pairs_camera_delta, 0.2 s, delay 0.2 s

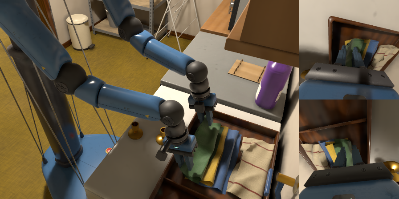R 122 217 833, 27 80 54, -85 -7 53, 22. L 223 84 981, 27 80 53, 85 6 -53, 22. Base. Camera 1610, 0 -74 -67

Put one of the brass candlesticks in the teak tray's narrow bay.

R: position x=-1 y=-4 z=-3 | L: position x=-1 y=-3 z=-3 rotation rx=+0.1 ry=+0.0 rz=+0.0 | base forward=+0 left=+0 turn_left=+0.0
